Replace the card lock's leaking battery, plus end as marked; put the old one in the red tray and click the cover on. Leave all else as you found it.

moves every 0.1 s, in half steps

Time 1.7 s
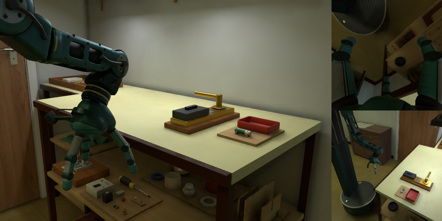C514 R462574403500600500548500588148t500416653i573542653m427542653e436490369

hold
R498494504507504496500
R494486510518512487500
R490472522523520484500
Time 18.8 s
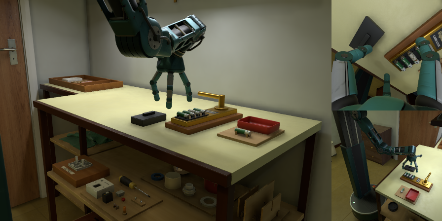C514 R507551488495600502584505446116t500453653i570541654m439535653e488501423

R579496470503534500500
R563498477501526501500
R543498485501518501500
R520498492
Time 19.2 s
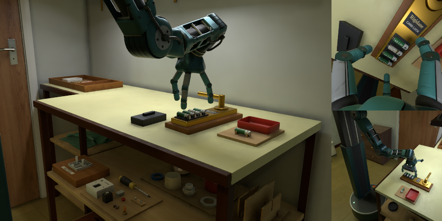C514 R521550484494600505571508430115t500453653i570541654m439535652e493501419

hold
hold
hold
hold
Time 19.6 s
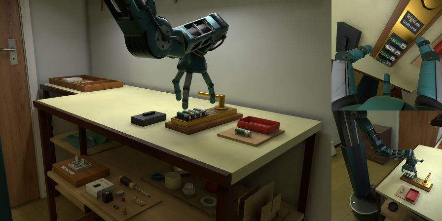C514 R521550483495600505571507430115t500453653i570541654m439535652e493501419

Ri496498500m518489501
Ri479488505m525485501
Ri474485505m520488502
Ri474485503m517490502
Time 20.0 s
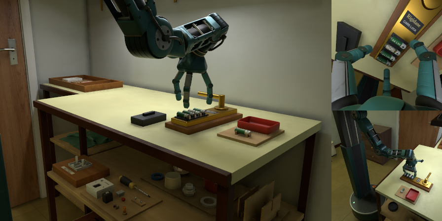C514 R522550483495600505571507430088t500453653i554531658m459523654e493501419

Ri474485500m515491501
Ri474485496m517490499
Ri475486494m518490497
Ri483490494m514492497
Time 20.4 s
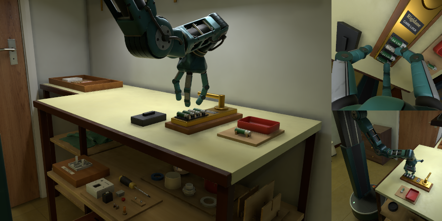C514 R521550483495600505571507430050t500453653i523513656m478513654e493501419

hold
hold
hold
R511504500500504500500
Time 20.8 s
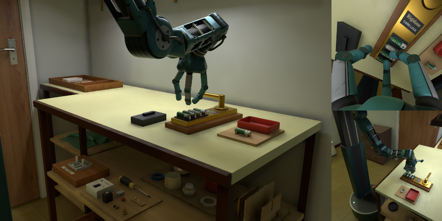C514 R521550483495600505571507430036t500453653i515508652m486508652e493501419

R520508501500508500500
R520512501
R517516501500504500500
R510526502
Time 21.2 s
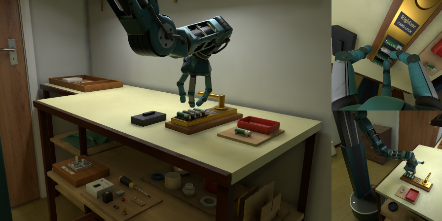C514 R525553484495600505568507427036t500453653i514508652m486508652e495500420

R503532500
R499530499
R499522499
R500514500i501501502m499500501
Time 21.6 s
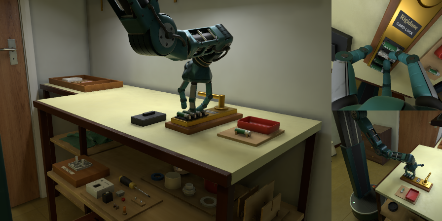C514 R526558484495600505567507427033t500453653i512507651m488507651e495500420

Ri504502504m497502503
Ri506504505m495503504
Ri509505505m493504504
Ri495497500m507496499
Ri482489487m521488486
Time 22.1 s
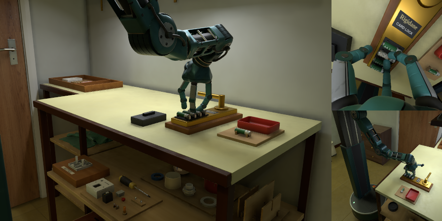C514 R526558484495600506567507426031t500453653i511506653m489507653e495500420

hold
hold
Ri483490488
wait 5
R499504501
R499498501
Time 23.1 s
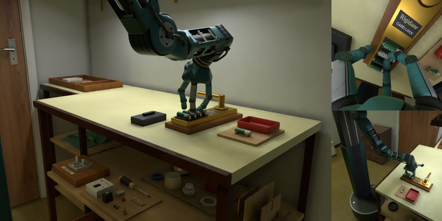C514 R526558484495600505568507427031t500453653i510506652m489506652e495500420

R499482501
R499468501
R500464500
R497474497
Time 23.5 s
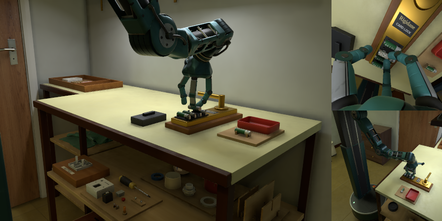C514 R526553484495600505568507427031t500453653i511506652m489506652e495500420

R499486499
hold
hold
hold
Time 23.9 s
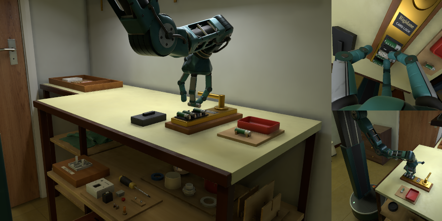C514 R526552484495600505568507427031t500453653i511506652m489506652e495500420

R509488497500506497500
R517478495500514497500
R529472490501522499500
R539470489503530497500
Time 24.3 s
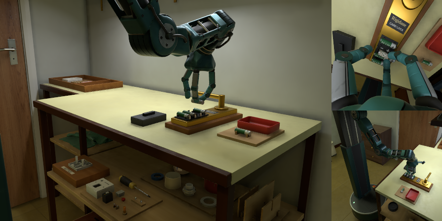C514 R529548483497600506560507421031t500453653i511506652m489506652e496500419

R544478486504534496500
R546490485504534496500
R546498485503534497500
R544500486503536497500
